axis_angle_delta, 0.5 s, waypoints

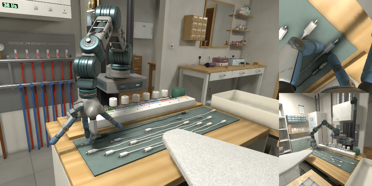R 538 -347 822, 0 0 -100, -100 2 0, 20, tips 0 -19 157, 124 0 138, 0 20 157, -124 0 138. Base. Camera 1155 -541 1180, -80 53 -28, 54 84 4

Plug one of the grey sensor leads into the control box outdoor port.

position: -0.8 0.0 -2.0; rotation: 0.00 0.00 1.00 2.0; gripper: 2.0; thumb: 0.0 0.0 0.0; index: 0.0 0.0 0.1; middle: 0.0 0.0 0.0; ring: 0.0 0.0 0.1
base: 0.0 0.0 0.0
